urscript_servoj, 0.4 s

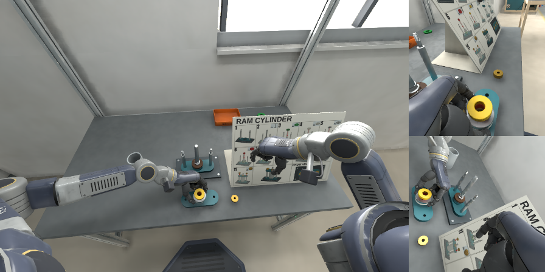R joints 87 52 -72 129 76 -90 -14, 347 -222 192, 0 0 -100, 71 71 0, 37, tips 15 11 124, 15 83 126, 6 43 74, -10 40 66, -21 39 60. L joints 48 65 -118 101 97 -31 -5, 322 -6 35, -44 -32 -84, -58 81 0, 28, tips 14 -17 124, 14 -75 126, 6 -45 63, -10 -43 56, -22 -42 51. Torso joints 590. Base. Head -5 50. Camera 110 -7 647, 64 -5 -77, -9 -100 0
servoj([1.5198, 0.9018, -1.2570, 2.2578, 1.3316, -1.5621, -0.2384]) # right
rq_move(156) # right
set_thumb([0.015, 0.011, 0.124]) # right
set_index([0.015, 0.083, 0.126]) # right
set_middle([0.006, 0.043, 0.074]) # right
set_ring([-0.010, 0.040, 0.066]) # right
set_little([-0.021, 0.039, 0.060]) # right
servoj([0.8396, 1.1331, -2.0632, 1.7635, 1.6909, -0.5346, -0.0887]) # left
rq_move(181) # left
set_thumb([0.014, -0.017, 0.124]) # left
set_index([0.014, -0.075, 0.126]) # left
set_middle([0.006, -0.045, 0.063]) # left
set_ring([-0.010, -0.043, 0.056]) # left
set_little([-0.022, -0.042, 0.051]) # left
set_torso([0.590])
set_base([0.000, 0.000, 0.0000])
set_head([-0.0857, 0.8716])

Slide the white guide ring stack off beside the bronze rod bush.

rq_move(155) # right
set_middle([0.006, 0.043, 0.075]) # right
set_ring([-0.010, 0.041, 0.066]) # right
servoj([0.8396, 1.1310, -2.0647, 1.7619, 1.6890, -0.5330, -0.0899]) # left
rq_move(183) # left
set_thumb([0.014, -0.016, 0.124]) # left
set_index([0.015, -0.076, 0.126]) # left
set_ring([-0.010, -0.044, 0.055]) # left
set_base([0.000, 0.000, 0.0001])
